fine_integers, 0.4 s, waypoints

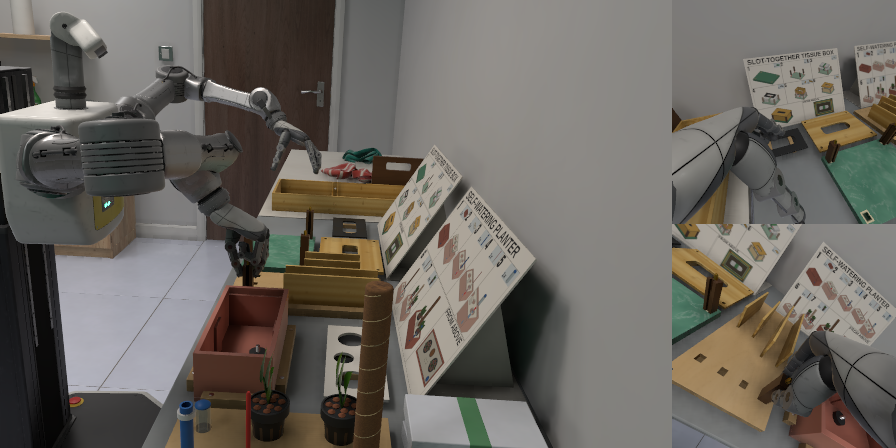R 456 -214 84, 0 0 -100, 99 -10 0, 5, tips 16 35 134, 17 65 135, 7 47 72, -11 44 63. L 548 339 184, -4 -50 -87, -100 7 0, 104, tips 9 10 133, 25 -112 135, 7 -113 135, -11 -113 131. Base. Camera 536 -1301 539, 8 95 -30, 100 -7 5
45645,-21401,8437,-23315,-21039,-7,451,1604,3518,13395,1683,6461,13520,685,4717,7228,-1088,4427,6327,54796,33856,18416,18506,-19865,4960,10370,876,998,13307,2488,-11241,13486,650,-11264,13529,-1135,-11323,13130,0,0,0

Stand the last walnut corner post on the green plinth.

45642,-21363,11241,-23477,-20914,87,0,1784,5524,12640,2009,4528,12767,691,4824,6836,-1088,4550,6033,54803,33910,18397,18504,-19863,4963,10370,877,990,13310,2490,-11247,13484,651,-11256,13531,-1135,-11329,13127,-24,28,1
